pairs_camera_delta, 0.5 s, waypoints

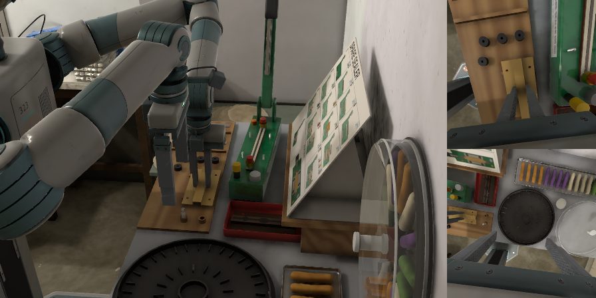R -89 51 1012, 3 85 53, -10 53 -84, 128. L -57 87 1442, 3 85 53, 99 5 -13, 22. Base. Camera 870, -3 -85 -53

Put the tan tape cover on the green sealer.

R: position x=+0 y=+0 z=+0 | L: position x=-1 y=-17 z=-11 rotation rx=+0.0 ry=+0.1 rz=-0.1 grip=-3
